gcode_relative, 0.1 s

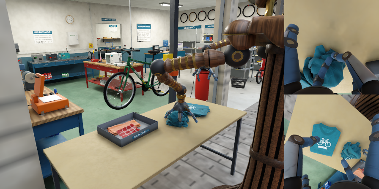R 616 -354 377, 0 0 -100, 21 98 0, 110, tips 0 -65 179, 146 0 158, 0 65 179, -146 0 158. L 576 47 82, 6 -10 -99, -46 88 -11, 2, tips 0 11 179, 132 0 168, 0 -10 178, -135 0 166. Base. Camera -354 1295 789, 72 -63 -29, -66 -75 -3

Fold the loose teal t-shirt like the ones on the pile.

T1 G91 G1 X0.0 Y0.0 Z0.0 A0.0 B0.0 C0.0 S110.3
T2 G91 G1 X-4.1 Y-4.5 Z0.1 A0.8 B0.4 C-0.5 S58.8
T2 M100 (thumb) 0.0 2.5 -0.6
T2 M100 (index) 3.1 0.0 -2.2
T2 M100 (middle) 0.0 -0.5 -3.6
T2 M100 (ring) -1.1 0.0 -1.1
